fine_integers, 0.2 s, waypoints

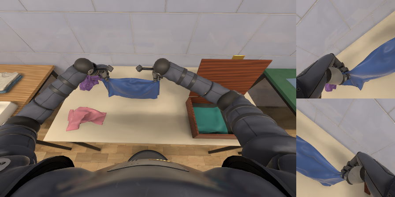R 589 -46 210, 3 0 -100, 100 -1 3, 0, tips 15 37 125, 20 49 125, 4 49 125, -13 47 122, -28 49 109. L 592 262 210, 4 1 -100, -100 1 -4, 0, tips 14 -38 125, 20 -49 125, 4 -51 126, -13 -47 122, -28 -49 110. Base. Head 0 57. Camera 119 0 708, 54 0 -84, 0 -100 0
58940,-4589,21001,22170,21941,365,0,1460,3693,12485,2014,4852,12496,411,4891,12510,-1271,4678,12169,-2782,4930,10949,59228,26185,20996,-21896,22111,-331,0,1447,-3789,12527,2041,-4945,12531,359,-5075,12555,-1276,-4728,12183,-2796,-4872,10958,0,0,0,-8,9992

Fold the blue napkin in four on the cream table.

61619,-4634,20648,21993,21770,741,0,1863,6749,11117,1934,3289,11833,471,4217,12145,-1268,4728,12165,-2773,4927,10950,61983,26215,20624,-21705,21904,-743,0,1863,-6994,11073,1924,-3207,11758,459,-4233,12123,-1276,-4723,12184,-2788,-4869,10959,0,0,-2,0,9994
